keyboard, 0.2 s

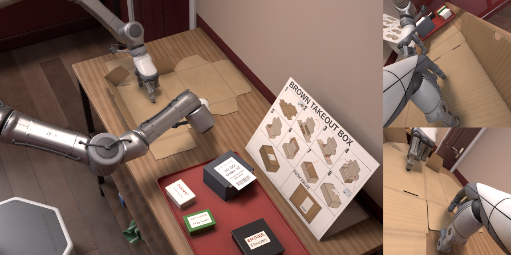R 7 1320 1380, 1 95 31, 1 -31 95, 26, tips 15 21 123, 17 80 124, 7 47 80, -11 44 71. L -183 1313 1529, 0 100 0, -55 0 83, 61, tips 10 1 134, 16 -104 136, 7 -47 80, -11 -44 71. Base. Camera 1333, -1 70 71, 100 1 0

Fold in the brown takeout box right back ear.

R> a5 w13 z5 thumb 1 -4 -3 index -1 4 -1 L> a4 w9 x1
